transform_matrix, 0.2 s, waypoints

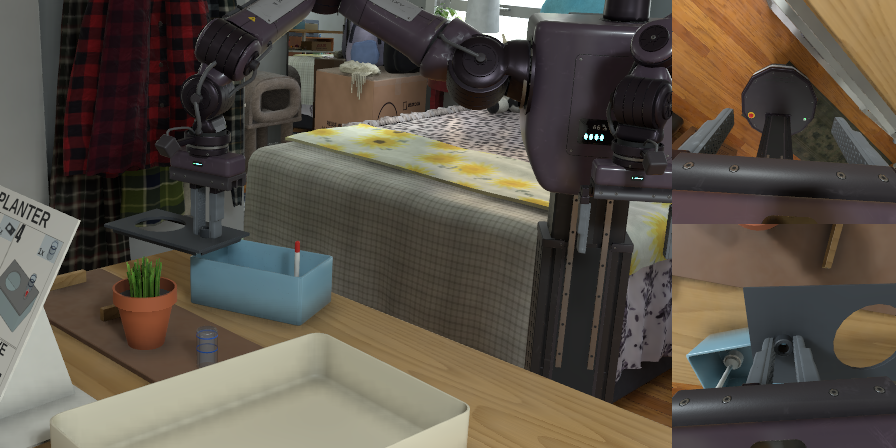R 253 -630 138, 0 -1 -100, -40 -92 0, 20. L 307 -10 172, 0 0 -100, 0 -100 0, 110. Base. Camera 1684 -286 608, -95 -10 -30, -11 99 4
right matrix: 0.915 -0.403 0.003 0.253 -0.403 -0.915 -0.006 -0.630 0.006 0.005 -1.000 0.138; gripper: 0.020
left matrix: 1.000 0.000 -0.003 0.307 0.000 -1.000 0.003 -0.010 -0.003 -0.003 -1.000 0.172; gripper: 0.110
base: 0.000 0.000 0.000

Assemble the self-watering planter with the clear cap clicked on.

right matrix: 0.941 -0.338 -0.002 0.236 -0.338 -0.941 0.000 -0.582 -0.001 0.001 -1.000 0.148; gripper: 0.000
left matrix: 1.000 0.000 -0.001 0.308 0.000 -1.000 0.002 -0.010 -0.001 -0.002 -1.000 0.172
